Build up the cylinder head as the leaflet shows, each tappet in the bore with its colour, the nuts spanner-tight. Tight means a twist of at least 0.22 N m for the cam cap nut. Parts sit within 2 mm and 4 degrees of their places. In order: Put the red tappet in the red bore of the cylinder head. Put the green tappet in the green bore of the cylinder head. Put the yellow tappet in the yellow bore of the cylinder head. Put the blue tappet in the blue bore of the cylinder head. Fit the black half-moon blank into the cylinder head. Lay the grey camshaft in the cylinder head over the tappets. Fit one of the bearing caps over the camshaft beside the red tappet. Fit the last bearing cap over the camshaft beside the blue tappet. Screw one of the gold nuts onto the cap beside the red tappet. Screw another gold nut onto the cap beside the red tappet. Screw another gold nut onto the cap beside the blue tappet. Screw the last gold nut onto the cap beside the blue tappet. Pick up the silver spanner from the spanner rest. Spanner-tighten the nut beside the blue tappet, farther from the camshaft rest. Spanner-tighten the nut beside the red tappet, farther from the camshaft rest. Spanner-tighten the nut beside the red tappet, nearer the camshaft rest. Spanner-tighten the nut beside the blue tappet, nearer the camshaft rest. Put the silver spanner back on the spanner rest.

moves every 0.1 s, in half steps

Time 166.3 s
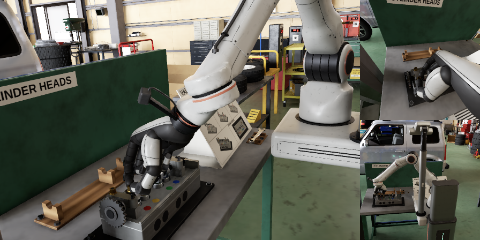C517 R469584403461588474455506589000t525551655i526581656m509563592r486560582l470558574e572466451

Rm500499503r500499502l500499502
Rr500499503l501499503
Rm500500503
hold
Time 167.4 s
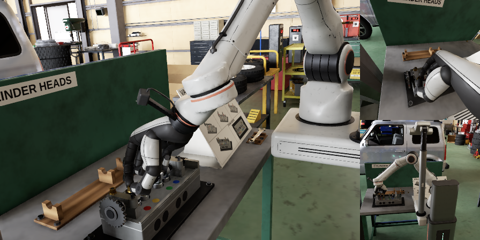C517 R469585404463589474454506588000t524551654i526581656m509562596r486559585l470557577e571466451

R501512502
R501512502
R503510503
R503508503
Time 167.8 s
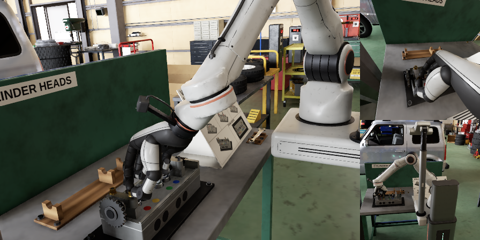C517 R469588404464590475453505588000t524550654i526581656m509562596r486559585l470557577e570467450

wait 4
Rt500502500i500499500
Rt500501500i500499500
Rt500499500i500501500
Rt500498500i500502500
Rt500497500i499503500
Rt500497500i499503500
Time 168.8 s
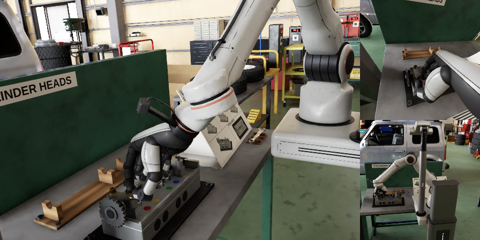C517 R469588404464590476453505588004t524548655i526582656m509563596r486559585l470557577e570467450

Rt500496500i499504500
Rt500498500m500500501r500500501l500500501
Ri499503500m500500503r500498504l500498503
Ri500502500r500499506l501498504
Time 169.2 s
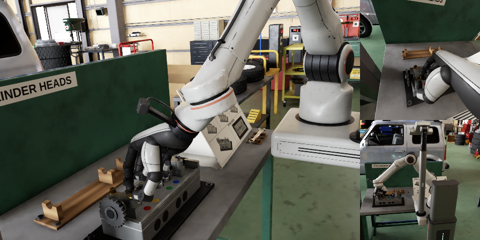C517 R469588404464590475453505588009t524545655i525587656m509562597r486558586l469557578e570467450

R500496500504500494500m500500503r500499506l501498504
R498496501512500485500m500500503r500500503
R497496499515500478500m500500503r500500503l500500502
R497496499515500478500m500500503l500500502
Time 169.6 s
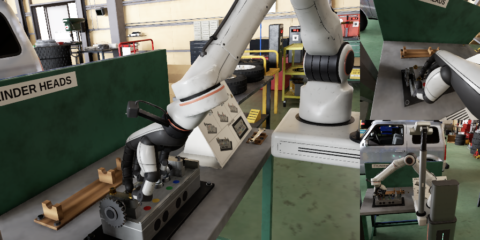C517 R469588404471594481453504588009t524545655i525588656m509562600r486557592l470555582e568470448

R497496499517498477500m500500503l500501502
R498498501517498475500m500500503
R500498500517500475500m500500503
R497496499515500478500
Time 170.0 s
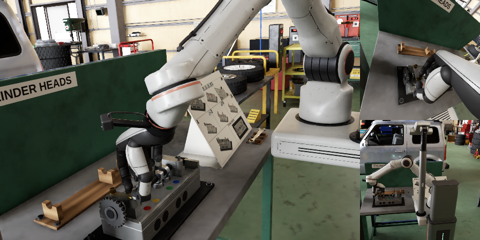C517 R470588404489599493453501588009t524545655i525588656m509562604r486557594l470555584e562477444

R502498493513498483500
R508500487506498492500
R519500487
R530498500
